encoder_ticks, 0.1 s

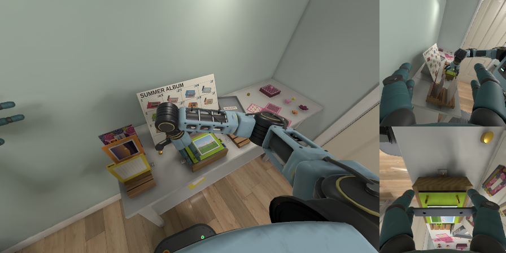R joints 62 28 -72 107 59 -114 62, 422 -120 97, 4 -27 -96, 99 15 0, 99, tips 19 -60 133, 19 54 134, -19 65 131, -19 -65 130. L joints 27 46 15 90 -58 96 -128, 473 303 363, 22 -97 -15, -93 -25 26, 112, tips 19 66 131, 19 -66 131, -19 -66 131, -19 66 131. Torso joints 693. Base. Head -20 49. Camera 127 -26 591, 62 -23 -75, -34 -94 0
2750,2371,1223,3269,2724,752,2756,99,19,-60,133,19,54,134,-19,65,131,-19,-65,130,2360,2570,2221,3069,1393,3139,594,112,19,66,131,19,-66,131,-19,-66,131,-19,66,131,693,0,0,2048,1820,2602

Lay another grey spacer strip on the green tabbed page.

2746,2372,1226,3269,2725,758,2758,98,19,-60,132,19,54,134,-19,54,134,-19,-54,133,2361,2570,2221,3068,1393,3140,593,112,19,66,131,19,-66,131,-19,-66,131,-19,66,131,693,0,0,2048,1820,2602
